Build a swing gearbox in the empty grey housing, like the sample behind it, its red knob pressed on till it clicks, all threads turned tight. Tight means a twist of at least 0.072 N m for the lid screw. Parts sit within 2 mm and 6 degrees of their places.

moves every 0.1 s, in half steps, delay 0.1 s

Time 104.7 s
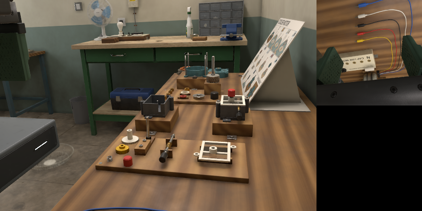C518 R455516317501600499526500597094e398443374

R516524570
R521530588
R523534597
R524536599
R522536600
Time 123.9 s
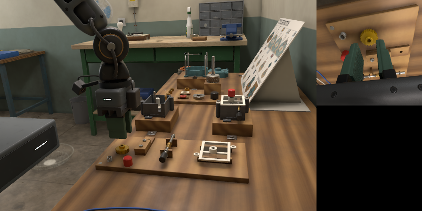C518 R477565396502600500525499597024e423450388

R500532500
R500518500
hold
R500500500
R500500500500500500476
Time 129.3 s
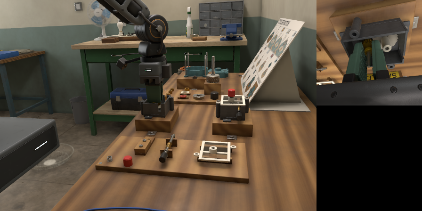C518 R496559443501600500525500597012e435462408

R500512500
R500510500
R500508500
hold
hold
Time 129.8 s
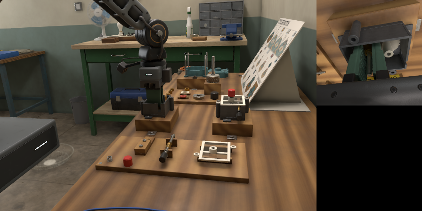C518 R496562443501600500525500597012e436463409

R500502500500500500510
R500500500500500500504
hold
hold
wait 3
R500480500
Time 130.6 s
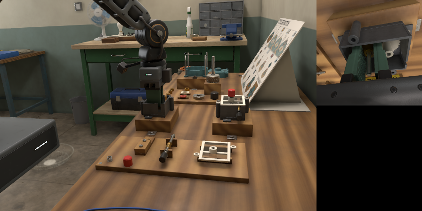C518 R496562443501600500525500597016e436463409

R500460500
R500448500
R497448496500500500504
R493450483
R485458464
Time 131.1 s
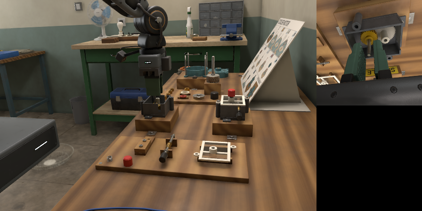C518 R496553442501600500525499597016e432459407

R473478436
R463498416
R457512405
R456520403
R457526405
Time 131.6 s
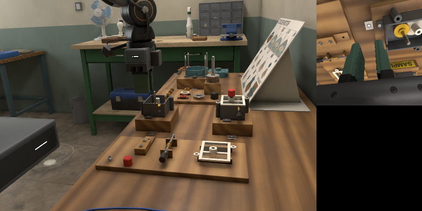C518 R488548425501600501525499597020e423451397

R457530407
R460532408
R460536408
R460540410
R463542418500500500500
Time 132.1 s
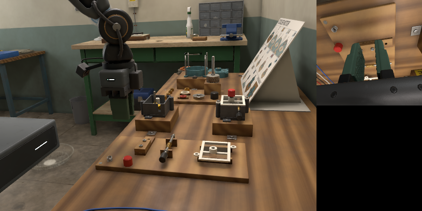C518 R477557400501600501525499597020e417448388

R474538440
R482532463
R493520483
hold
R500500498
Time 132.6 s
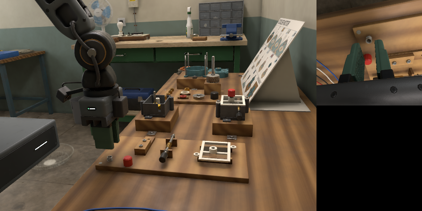C518 R471565386501600501525499597020e419448384

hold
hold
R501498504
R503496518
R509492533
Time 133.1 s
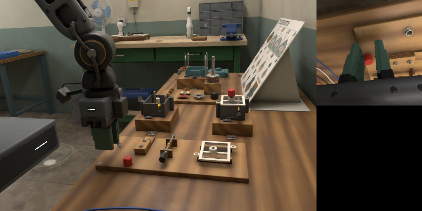C518 R471565386501600500525499597020e419448384

R512490553
R515492564
R510502553
R507512533
R503512514
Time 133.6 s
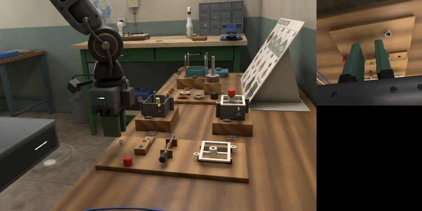C518 R473564399501600500525500597020e420449389

hold
hold
hold
R494482501500500500540
R486462503500500500540
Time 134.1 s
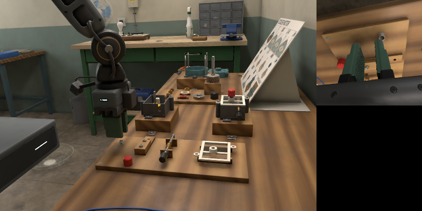C518 R474565401501600500525499597020e422450390

R478440504500500500540
R474430505500500500540
R479440506500500500540
R485462505500500500540
R492484502
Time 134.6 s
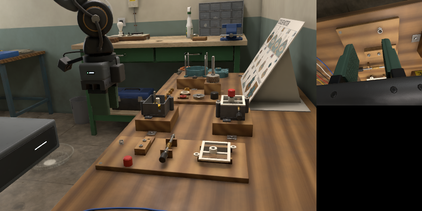C518 R468550402502600501525499597043e407445387

hold
hold
R500500500
R502502502500500500460
R507514505500500500460
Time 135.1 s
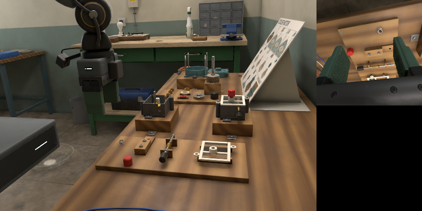C518 R468549402502600500525499597070e405444387

R512530508500500500460
R516544509
R518550511
R520552510500500500460
R518552511500500500467
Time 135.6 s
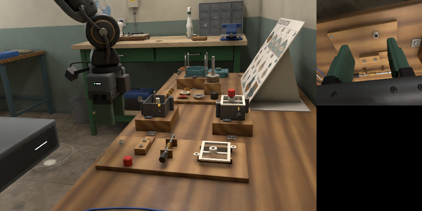C518 R471559405501600500525499597049e414447389

R516554509
R514552508
R509546504
R502534502
R500518500
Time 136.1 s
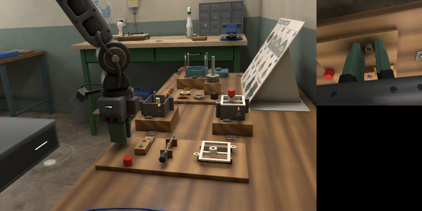C518 R475571406501600500525500597020e427453393

hold
hold
R500500500500500500480
hold
hold
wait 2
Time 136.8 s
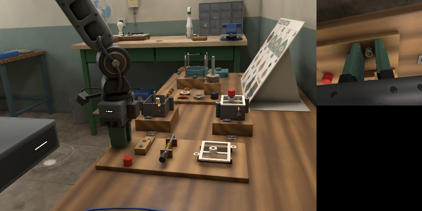C518 R475574406501600500525499597019e429454394

hold
hold
hold
R503480506
R509458517
R522442539
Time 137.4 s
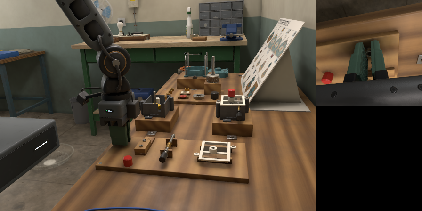C518 R475572407501600500525499597010e428453394

R534436559
R543436571
R544438577
R544444579
R546450581
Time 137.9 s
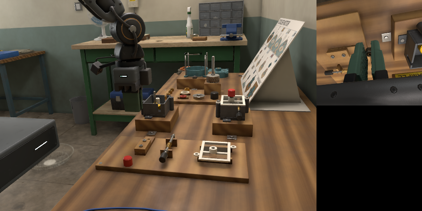C518 R484556422501600500525500597010e424452397

R546462581
R546476577500500500500
R531500555
R516518529
R506518509
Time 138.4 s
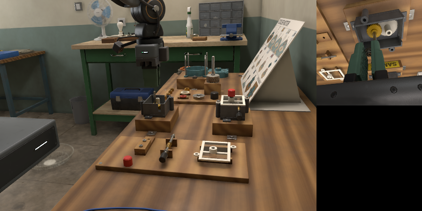C518 R495548441501600500525500597010e430457405

hold
hold
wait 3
R500502500
R500504500
R500506500
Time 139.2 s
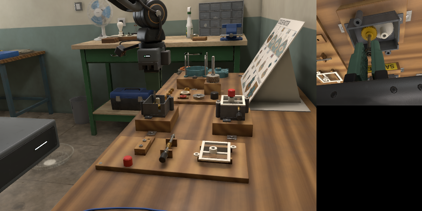C518 R496550443501600500525500597010e431459406

R500506498
R500506498
R500508500
R500510500
R500510500
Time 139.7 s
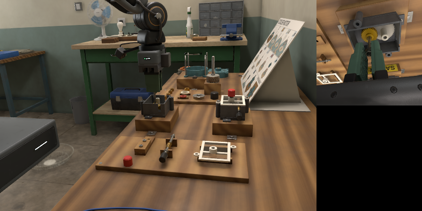C518 R496552443501600500525500597010e432459407

R500510500
R500512500
R500512500
R500512500
R500512498
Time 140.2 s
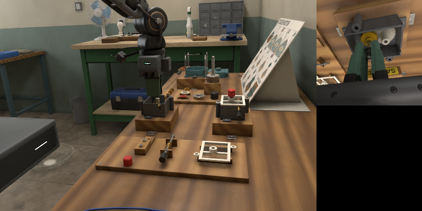C518 R496555443501600500525500597010e433460407

R500512498
R500512500
R500512500
R500510500
R500510500
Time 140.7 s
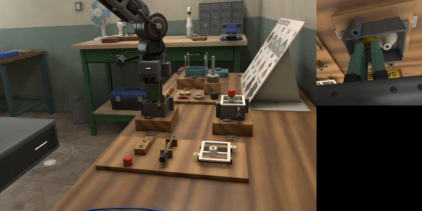C518 R496558443501600500525500597010e434461408

R500510500
R500508500
R500504500
R500502500
hold
hold
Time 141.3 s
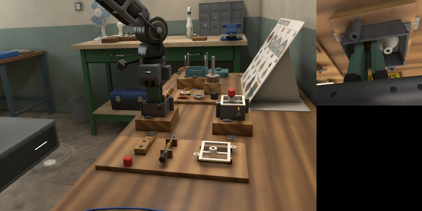C518 R496560443501600500525500597010e435462408

R500502500500500500510
R500500500500500500506
hold
hold
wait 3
R500482500
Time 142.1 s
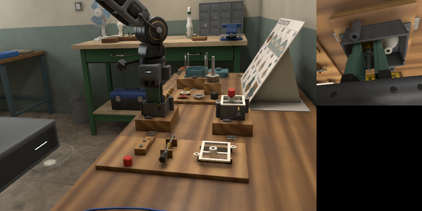C518 R496560443501600500525500597016e435462408

R500462500500500500508
R500448498500502500500
R501448494500506500500
R502456469500524500500
R505468440500544500500
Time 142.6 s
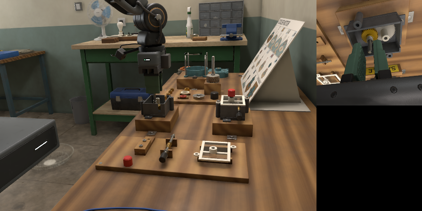C518 R496551442501600500527500596016e431459406

R505484413500560500500
R507500401500566500500
R506512397500568500500
R506518397500568500500
R506522397500568500500
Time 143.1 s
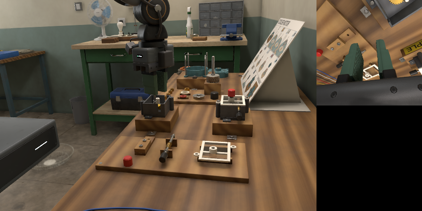C518 R497548420501600500571499570024e429454396

R506524397500568500500
R507528399498568500500
R507532401498568500500
R506536405498568500500
R505536411500564500500
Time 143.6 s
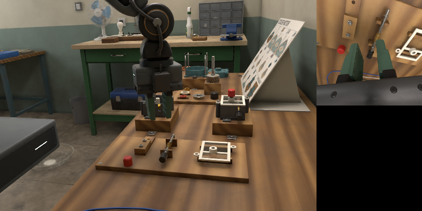C518 R499555394501600500599499515024e431455387

R505534434500550500500
R504528458500534500500
R500516482498516498500
R501506494
hold
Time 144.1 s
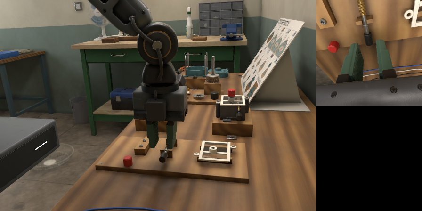C518 R500563378501600500597499476024e436457381

hold
hold
R498518500
R498536500
R498542500
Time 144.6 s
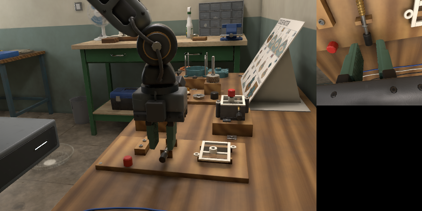C518 R500564378501600499597499476024e436458381

R500536500
R500522500
hold
hold
R498498500500500500476
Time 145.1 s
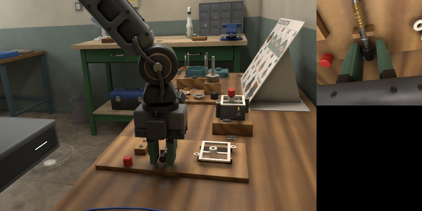C518 R500572378501600499597499476024e440461381

hold
hold
hold
hold
hold
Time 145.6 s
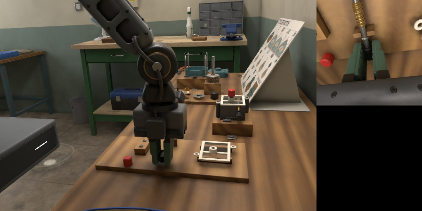C518 R500571378501600499597499476013e440461381

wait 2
R500478502
R500456512
R498444543
R496446574
R495454597
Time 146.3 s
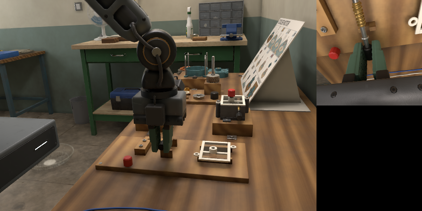C518 R499564382501600499597499476013e436458383

R494464605
R495474611500502502500
R496480613
R493490611498500500500
R494498603
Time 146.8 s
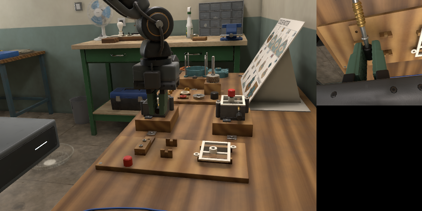C518 R498555410500600499597499475013e432456393

R495512578
R497520547
R500516520
hold
R500500500
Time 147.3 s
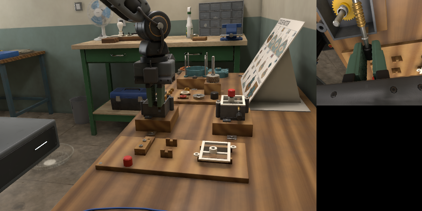C518 R497557427500600498597499475013e433459401

hold
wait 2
R500504498
R500508498
R500510500
R500510500
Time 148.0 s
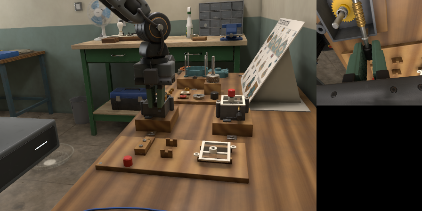C518 R497558427500600498597499475013e434459401

R500508500
R500508500
R500510500
R500512500
R500512500
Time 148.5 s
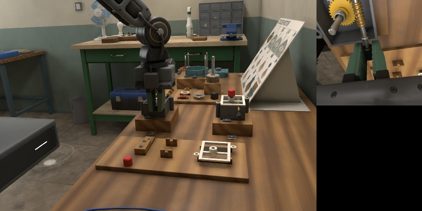C518 R497560427500600498597499475013e435460402

R500510498
R500512498
R500512500
R500512500
R500508500
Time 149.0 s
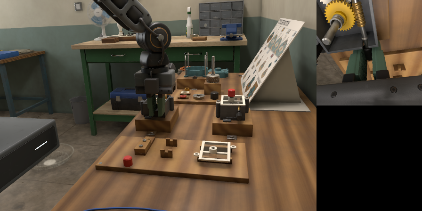C518 R497564427500600498597499475013e436461403

hold
R500504498
hold
hold
R500502498498500502510
R500500498498500502508
